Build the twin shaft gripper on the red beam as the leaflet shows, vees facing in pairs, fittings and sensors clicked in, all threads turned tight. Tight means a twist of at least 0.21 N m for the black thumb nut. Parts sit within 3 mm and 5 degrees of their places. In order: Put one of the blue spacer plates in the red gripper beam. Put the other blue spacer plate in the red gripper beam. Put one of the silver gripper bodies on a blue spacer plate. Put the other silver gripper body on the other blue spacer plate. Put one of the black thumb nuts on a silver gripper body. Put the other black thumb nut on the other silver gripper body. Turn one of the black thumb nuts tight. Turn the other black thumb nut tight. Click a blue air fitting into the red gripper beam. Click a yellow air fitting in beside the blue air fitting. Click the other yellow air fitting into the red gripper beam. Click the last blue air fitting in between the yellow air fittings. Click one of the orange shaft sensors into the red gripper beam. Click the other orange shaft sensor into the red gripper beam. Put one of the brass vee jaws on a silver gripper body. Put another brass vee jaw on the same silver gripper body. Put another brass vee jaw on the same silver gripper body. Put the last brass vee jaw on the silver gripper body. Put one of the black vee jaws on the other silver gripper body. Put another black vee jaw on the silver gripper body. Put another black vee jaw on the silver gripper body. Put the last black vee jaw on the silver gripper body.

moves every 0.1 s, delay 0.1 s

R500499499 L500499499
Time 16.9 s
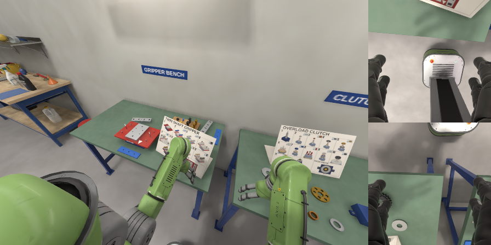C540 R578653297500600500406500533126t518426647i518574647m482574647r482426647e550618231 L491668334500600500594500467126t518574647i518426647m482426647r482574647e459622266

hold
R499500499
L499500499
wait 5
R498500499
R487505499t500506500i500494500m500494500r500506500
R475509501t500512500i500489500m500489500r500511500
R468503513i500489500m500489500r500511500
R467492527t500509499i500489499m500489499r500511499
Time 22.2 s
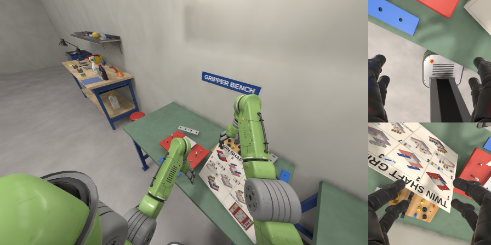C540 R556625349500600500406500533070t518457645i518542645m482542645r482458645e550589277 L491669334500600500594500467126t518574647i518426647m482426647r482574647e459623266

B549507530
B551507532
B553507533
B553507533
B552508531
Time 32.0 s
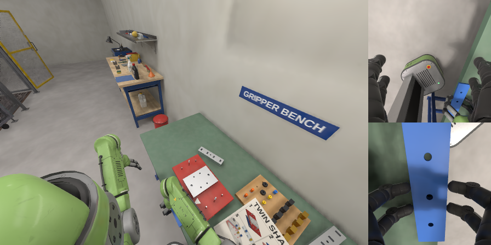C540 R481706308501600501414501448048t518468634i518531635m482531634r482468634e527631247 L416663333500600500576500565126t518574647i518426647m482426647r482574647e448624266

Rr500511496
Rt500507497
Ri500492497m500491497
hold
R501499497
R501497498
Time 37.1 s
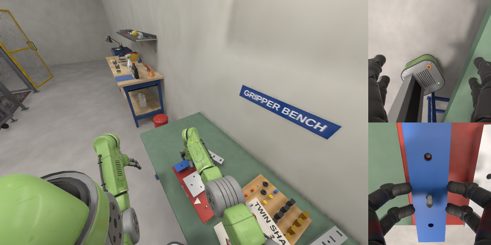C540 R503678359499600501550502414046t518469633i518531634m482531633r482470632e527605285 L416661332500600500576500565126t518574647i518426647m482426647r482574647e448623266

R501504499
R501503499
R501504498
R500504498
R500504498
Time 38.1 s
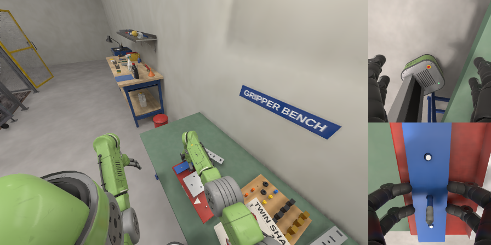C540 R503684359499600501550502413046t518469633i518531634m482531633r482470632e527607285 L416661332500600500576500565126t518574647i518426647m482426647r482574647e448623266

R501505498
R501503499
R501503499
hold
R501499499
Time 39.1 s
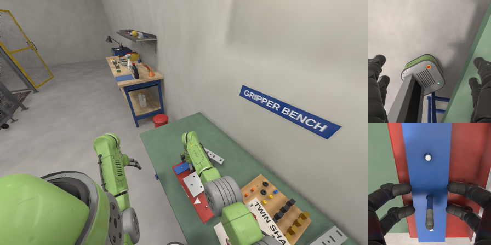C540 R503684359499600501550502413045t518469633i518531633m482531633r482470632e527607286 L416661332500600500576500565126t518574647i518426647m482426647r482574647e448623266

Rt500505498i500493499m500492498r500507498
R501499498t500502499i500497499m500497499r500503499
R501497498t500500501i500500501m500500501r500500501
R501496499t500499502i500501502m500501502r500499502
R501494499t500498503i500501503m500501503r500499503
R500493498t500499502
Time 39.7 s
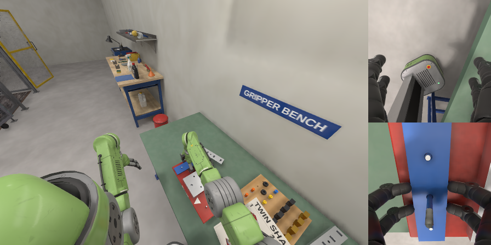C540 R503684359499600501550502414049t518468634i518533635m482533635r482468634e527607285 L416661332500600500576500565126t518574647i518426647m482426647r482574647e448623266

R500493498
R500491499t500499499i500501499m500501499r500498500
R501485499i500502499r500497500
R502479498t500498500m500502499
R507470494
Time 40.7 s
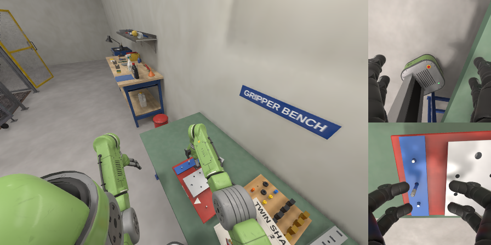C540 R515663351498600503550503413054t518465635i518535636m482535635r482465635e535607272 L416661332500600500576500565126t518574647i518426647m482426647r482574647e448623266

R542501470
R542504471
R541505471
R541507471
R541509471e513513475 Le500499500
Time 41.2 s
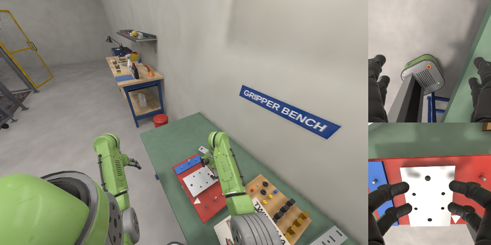C540 R537664336499600502550502413054t518465635i518535636m482535635r482465635e544611257 L415661333500600500576500565126t518574647i518426647m482426647r482574647e447623266

R539512472e511516477 Le500498500
R531516477
R522518484499500499500
R512512491
hold
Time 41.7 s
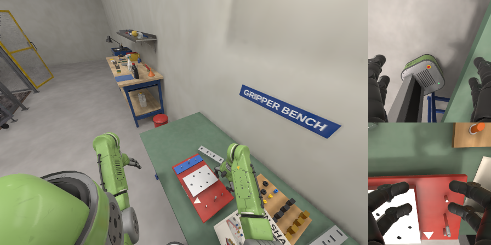C540 R553671325499600501550501413054t518465635i518535636m482535635r482465635e548616248 L415660333500600500576500565126t518574647i518426647m482426647r482574647e447621267

hold
R500500499
hold
hold
hold
R500500498
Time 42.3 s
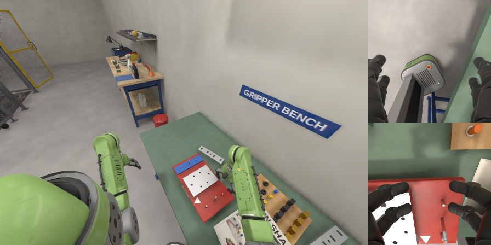C540 R553671324500600500550500413054t518465635i518535636m482535635r482465635e548616248 L415660333500600500576500565126t518574647i518426647m482426647r482574647e447621266

hold
hold
hold
R501497499e500498501 L500497499e500499500
R501491499e500493501 L500491499e500494500
R500483499e500487501 L501482499e500487501
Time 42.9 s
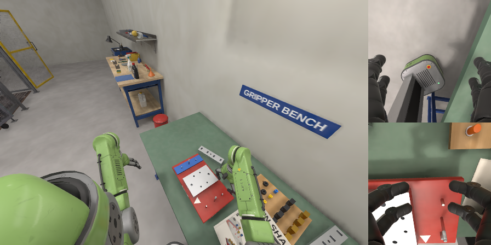C540 R553671324500600500550500413054t518465635i518535636m482535635r482465635e548616247 L415660333500600500576500565126t518574647i518426647m482426647r482574647e447621266

R500481499e500485501 L501481498e500484501
R500484498e500485501 L500484498e500485500
R500485498e500485501 L500485499e500485501
R500485499e500485501 L500484499e500485501
R501484500e500485501 L500484499e500485500
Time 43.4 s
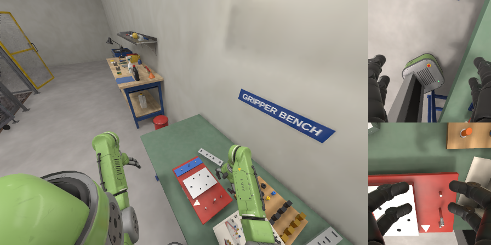C540 R553670324500600500550500413054t518465635i518535636m482535635r482465635e548617247 L415659333500600500576500565126t518574647i518426647m482426647r482574647e447622267

R501485499e500485501 L501485499e500485500
R500485499e500485501 L501485499e500485500
R500486498e500486501 L500486498e501486499
R500491498e499488500 L500491498e501490499
hold
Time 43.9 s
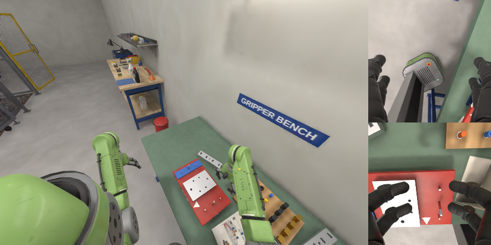C540 R553671324500600500550500413054t518465635i518535636m482535635r482465635e548617247 L415660333500600500576500565126t518574647i518426647m482426647r482574647e447622266

hold
hold
hold
R514501495e503504498
R529504490e507508495 Le500499501
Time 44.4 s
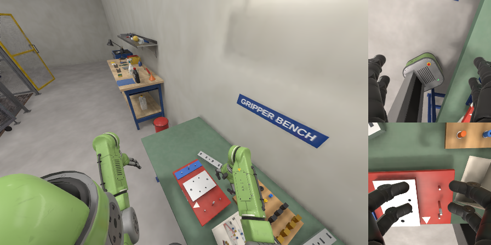C540 R558671323500600500550500413054t518465635i518535636m482535635r482465635e549616247 L416660333500600500576500565126t518574647i518426647m482426647r482574647e448621266

R541506485
R548507482
R551507481 L501499499
R550508480
R548508477
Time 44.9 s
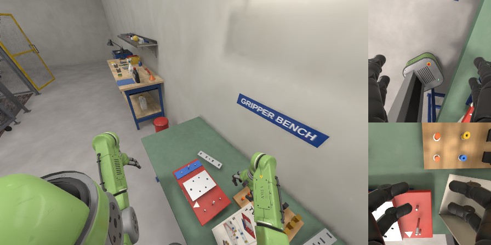C540 R583675314499600501550501413054t518465635i518535636m482535635r482465635e554618243 L415659333500600500576500565126t518574647i518426647m482426647r482574647e447620267

R547508473
R546508470
R544508468
R543507467
R542508466499500499500
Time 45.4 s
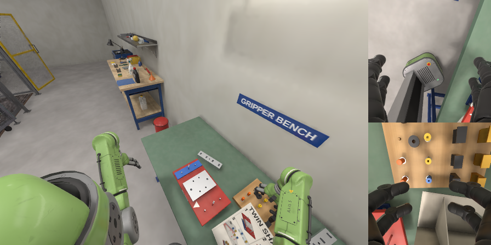C540 R605679299499600501550501413054t518465635i518535636m482535635r482465635e559619238 L415659333500600500576500565126t518574647i518426647m482426647r482574647e447620267

R541508465
R541508464
R540508463
R539508462
R539507461
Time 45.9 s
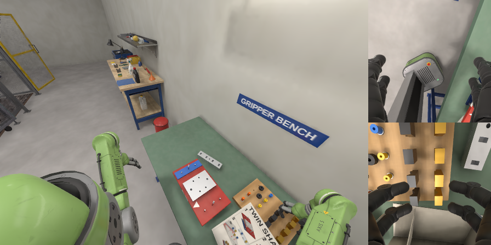C540 R627684280499600500550501413054t518465635i518535636m482535635r482465635e565620235 L415659333500600500576500565126t518574647i518426647m482426647r482574647e447620267

R537508461
R537508462e519496496
R538509461
R538510462
R537512462
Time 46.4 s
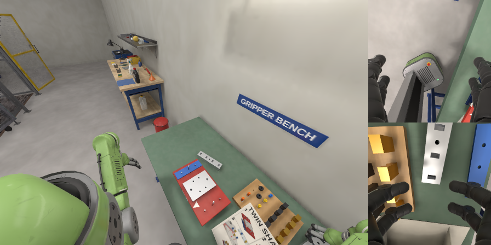C540 R648690259499600500550501413054t518465635i518535636m482535635r482465635e576620233 L415660333500600500576500565126t518574647i518426647m482426647r482574647e447621267

R536514462
R535517463
R534522465
R531527469
R521530479
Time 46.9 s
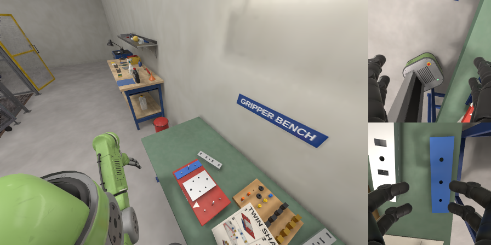C540 R666701239498600500550501413054t518465635i518535636m482535635r482465635e593620229 L415660333500600500576500565126t518574647i518426647m482426647r482574647e447621267

R511529489
R504518496
R500505499
hold
hold
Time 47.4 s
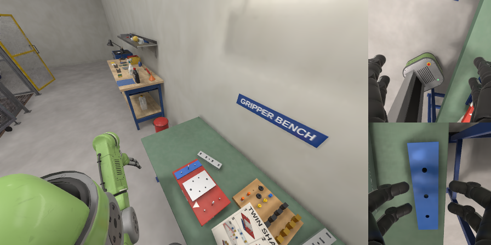C540 R669710236499600500550500413054t518465635i518535636m482535635r482465635e598621228 L415660333500600500576500565126t518574647i518426647m482426647r482574647e447621267

hold
hold
R500499501
R499499501
hold
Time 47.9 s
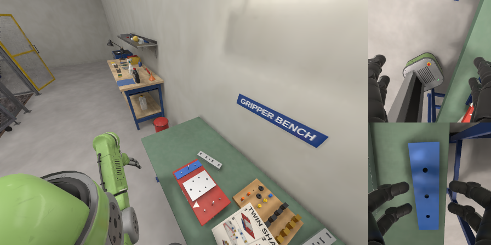C540 R669710237500600500550500413054t518465635i518535636m482535635r482465635e597621228 L415660333500600500576500565126t518574647i518426647m482426647r482574647e447621267

hold
hold
R498507501
R497516503500499499500
R497520503
R498519502
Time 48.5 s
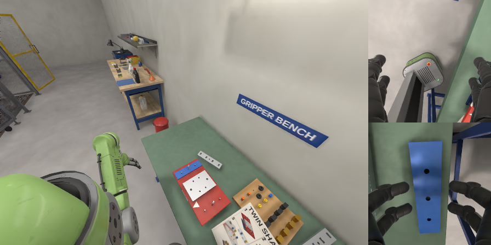C540 R669714238500600500551500414054t518465635i518535636m482535635r482465635e598623229 L415660333500600500576500565126t518574647i518426647m482426647r482574647e447621267

R499516501
R499513500
R499507499
Ri500501500
hold
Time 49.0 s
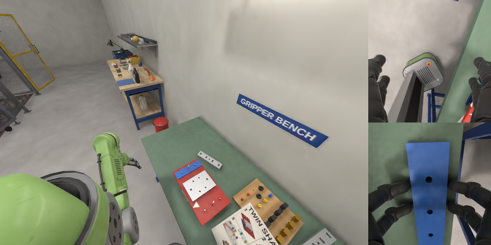C540 R670720238501600500551500414054t518465635i518534635m482535635r482465635e601624229 L415660333500600500576500565126t518574647i518426647m482426647r482574647e447621267

hold
Rt500502498i500498496m500497496r500503496
Rt500505496i500496496m500495496r500505496
Ri500495496e498504500
Ri500495498m500496498r500504499
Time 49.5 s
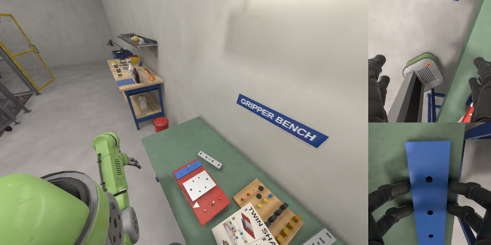C540 R669721238500600500551500414048t518468631i518532631m482532631r482468631e600624229 L415659333500600500576500565126t518574647i518426647m482426647r482574647e447621267

Rt500499503i500498500m500498500r500502500
Rt500502502i500494499m500494499r500506498
Rt500505501i500490497m500490497r500510497
Rt500506499m500489496r500511496
R499499499t500506499m500490497
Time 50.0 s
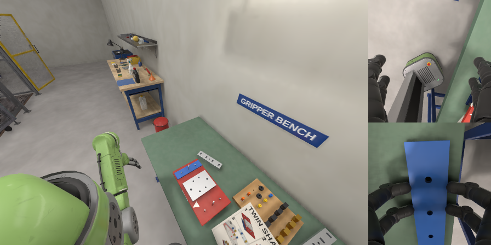C540 R669721238501600500551500414046t518468633i518530631m482530631r482469631e600624229 L415659333500600500576500565126t518574647i518426647m482426647r482574647e447621267

R499496499
R499493499t500506499
R499488500
R498479501500499500500
R494471505e486500501
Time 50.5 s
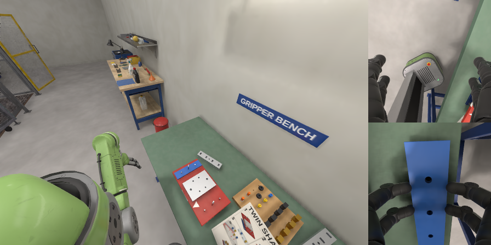C540 R668714239501600500551500414045t518468634i518530631m482530631r482470630e597624229 L415659333500600500576500565126t518574647i518426647m482426647r482574647e447621267

R485467514
R475466524
R469470531
R466476535
R464481537
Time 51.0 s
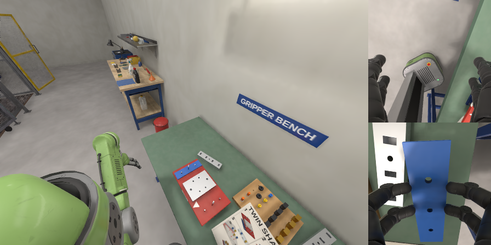C540 R654699254501600500552499414045t518469634i518530631m482529631r482471630e582625232 L415660333500600500576500565126t518574647i518426647m482426647r482574647e447621267

R463485537
R463487537t500507497i500492498m500493498r500508498
R463488538
R463489538
R462490538
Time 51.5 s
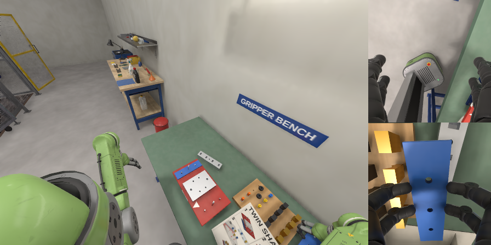C540 R636693272501600500552499414045t518469633i518530631m482529631r482471631e569626235 L415660333500600500576500565126t518574647i518426647m482426647r482574647e447621267

R462490537
R461491536
R460491535
R459492535
R459492534
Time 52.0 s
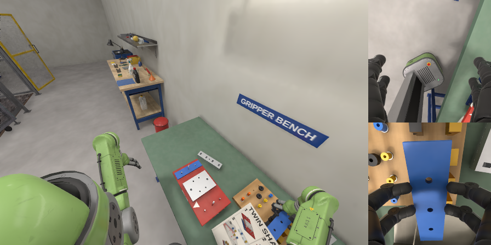C540 R615688292501600499551499414045t518469633i518530631m482529631r482471631e561626237 L415660333500600500576500565126t518574647i518426647m482426647r482574647e447621266

R459492533
R458493532
R457494531
R455494529
R454494527
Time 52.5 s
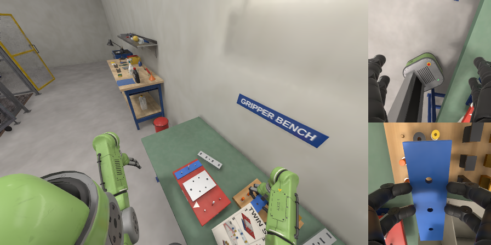C540 R592685309501600499551499414045t518469633i518530631m482529631r482471631e556626241 L415660333500600500576500565126t518574647i518426647m482426647r482574647e447621266

R453493523
R451493518
R449492511
R449490504
R450489494
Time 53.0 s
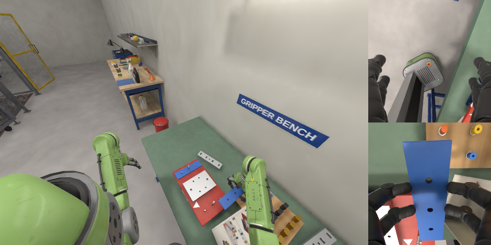C540 R566681318501600500551499414045t518469633i518530631m482529631r482471631e550626243 L415660333500600500576500565126t518574647i518426647m482426647r482574647e447621266

R450489486
R452495480
R457502479
R471513484
R485520491
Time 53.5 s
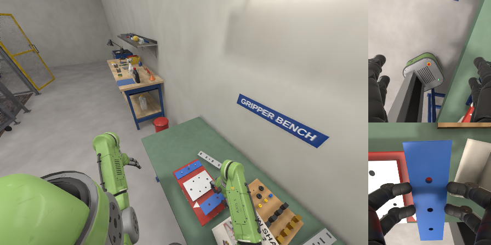C540 R543681310501600500552500414045t518469633i518530631m482529631r482471631e546628234 L416660333500600500576500565126t518574647i518426647m482426647r482574647e448621267

R495515497
R500505499
hold
hold
hold
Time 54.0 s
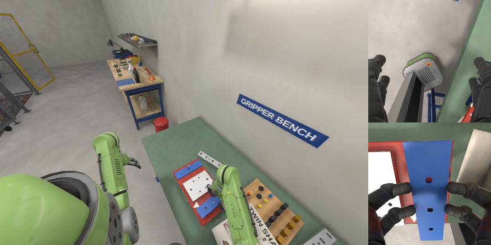C540 R541685309501600500552500414045t518469633i518530631m482529631r482471631e546630233 L415660333500600500576500565126t518574647i518426647m482426647r482574647e447621266

hold
hold
R501500498
hold
hold
hold
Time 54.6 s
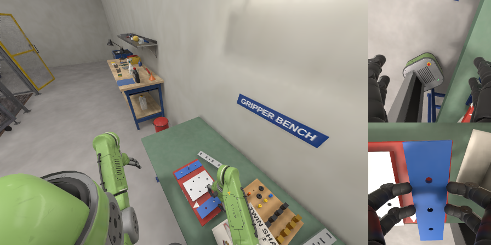C540 R541685309500600500552500414045t518469633i518530631m482529631r482471631e546630233 L415660333500600500576500565126t518574647i518426647m482426647r482574647e447621266

R500499499499500502500
R500499499498501505500
R501499499497501507500i500491498r500507499
R501499499496501507500
R501500499497501506500
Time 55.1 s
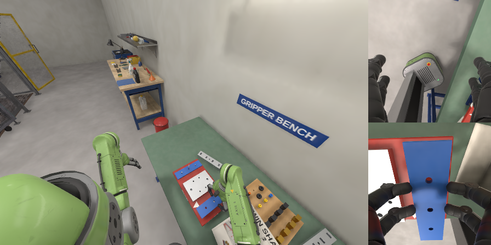C540 R541685309492600495551500414045t518469633i518530632m482529631r482471631e546629235 L415660333500600500576500565126t518574647i518426647m482426647r482574647e447621267

R500502499
R500504499
R500504499e500499501
R500504498e500498500
R501505499
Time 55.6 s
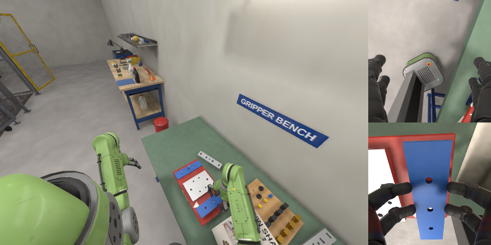C540 R541688309489599494550501413045t518469633i518530632m482529631r482471632e547630236 L415660333500600500576500565126t518574647i518426647m482426647r482574647e447621266

R500505499
R500505499
R500505498
R500504498
R500504499
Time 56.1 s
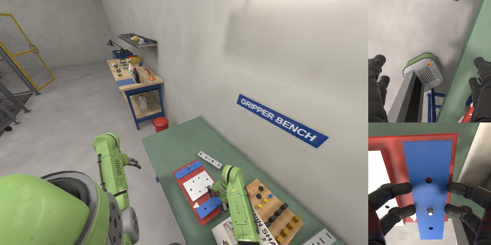C540 R541691309489599494550501413045t518469633i518530632m482529631r482471632e546631235 L415660333500600500576500565126t518574647i518426647m482426647r482574647e447621266

R500505499
R500505499
R500504499
R500504499
R501505499
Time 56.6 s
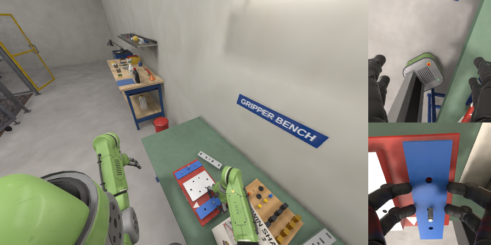C540 R541694309489599494550501413045t518469633i518530632m482529631r482471632e546632235 L415660333500600500576500565126t518574647i518426647m482426647r482574647e447621266

R501505499
R500504498
R500504498
R500505499
R500505499
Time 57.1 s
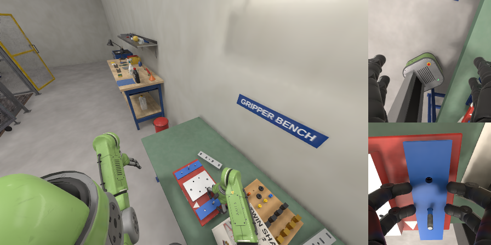C540 R541697309489599494550501413045t518469633i518530632m482529631r482471632e547633236 L415660333500600500576500565126t518574647i518426647m482426647r482574647e447621266

R500505499
R500505499
R500505499
R500504499
R500504499
